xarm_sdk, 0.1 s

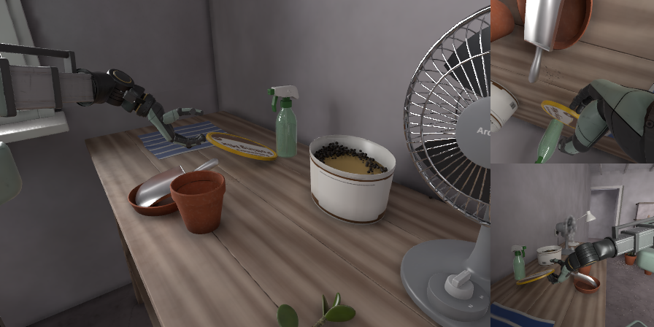R 301 599 133, 92 40 -5, -4 -2 -100, 58, tips 15 10 124, 21 83 126, 4 83 125, -13 84 122. Camera 644 -182 390, -25 88 -41, 97 25 -6
arm.set_servo_cartesian([301.5, 598.5, 132.8, -92.7, 0.0, -66.7])
arm.set_gripper_position(511)
arm.move_thumb(14.9, 10.4, 124.3)
arm.move_index(20.9, 83.4, 125.7)
arm.move_middle(3.7, 82.9, 125.1)
arm.move_ring(-12.7, 84.2, 121.8)

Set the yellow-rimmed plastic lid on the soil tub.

arm.set_servo_cartesian([301.5, 601.1, 142.3, -80.2, -0.3, -66.7])
arm.set_gripper_position(510)
arm.move_thumb(14.8, 9.5, 124.3)
arm.move_index(20.8, 82.6, 125.2)
arm.move_ring(-12.7, 84.1, 121.8)
